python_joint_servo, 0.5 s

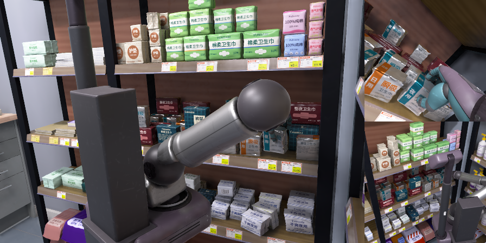R joints 84 57 90 119 -110 15 54, 562 -41 992, 45 15 -88, 83 29 48, 36, tips 16 19 124, 21 70 125, 4 70 125, -13 67 122, -28 68 109. Torso joints 607. Base. Camera -391 -607 1330, 64 73 -25, 74 -67 -7
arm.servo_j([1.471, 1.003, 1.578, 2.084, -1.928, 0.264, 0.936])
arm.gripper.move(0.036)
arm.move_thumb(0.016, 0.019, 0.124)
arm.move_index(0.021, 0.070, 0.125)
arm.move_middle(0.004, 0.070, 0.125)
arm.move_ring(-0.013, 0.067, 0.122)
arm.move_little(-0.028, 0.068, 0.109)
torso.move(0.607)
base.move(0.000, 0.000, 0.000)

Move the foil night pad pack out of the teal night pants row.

arm.servo_j([1.475, 0.993, 1.578, 2.087, -1.955, 0.253, 0.970])
arm.gripper.move(0.022)
arm.move_thumb(0.015, 0.023, 0.124)
arm.move_index(0.021, 0.069, 0.125)
arm.move_middle(0.004, 0.069, 0.125)
arm.move_ring(-0.012, 0.065, 0.122)
arm.move_little(-0.028, 0.067, 0.109)
torso.move(0.608)
